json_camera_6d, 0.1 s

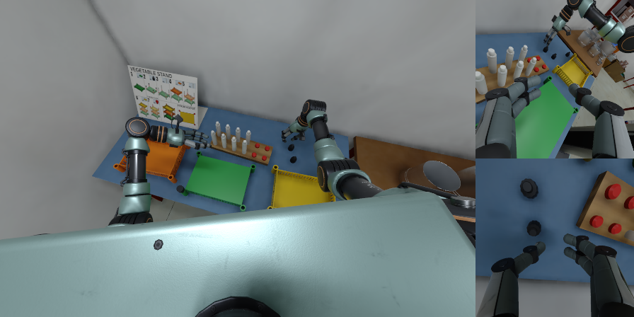R 281 -108 868, -15 42 90, -99 -1 -16, 28, tips 0 -23 145, 12 22 147, -12 22 146. L -131 -67 646, 87 12 47, 36 50 -79, 43, tips 0 31 145, 12 -30 146, -12 -29 146. Base. Camera 827, 0 -45 -89
{"right": {"position": [0.281, -0.108, 0.868], "rotation": [0.056, 0.907, -0.416, -0.987, -0.012, -0.159], "gripper": 0.028, "thumb": [0.000, -0.023, 0.145], "index": [0.012, 0.022, 0.147], "middle": [-0.012, 0.022, 0.146]}, "left": {"position": [-0.131, -0.067, 0.646], "rotation": [0.328, -0.859, -0.393, 0.361, 0.498, -0.788], "gripper": 0.043, "thumb": [0.000, 0.031, 0.145], "index": [0.012, -0.030, 0.146], "middle": [-0.012, -0.029, 0.146]}, "base": [0.000, 0.000, 0.000]}

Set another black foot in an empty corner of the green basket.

{"right": {"position": [0.312, -0.099, 0.876], "rotation": [0.045, 0.895, -0.443, -0.999, 0.029, -0.043], "gripper": 0.028, "thumb": [0.000, -0.023, 0.146], "index": [0.012, 0.022, 0.147], "middle": [-0.012, 0.022, 0.147]}, "left": {"position": [-0.126, -0.096, 0.620], "rotation": [0.146, -0.964, -0.222, 0.336, 0.260, -0.905], "gripper": 0.043, "thumb": [0.000, 0.031, 0.145], "index": [0.012, -0.030, 0.146], "middle": [-0.012, -0.029, 0.146]}, "base": [0.000, 0.000, 0.000]}
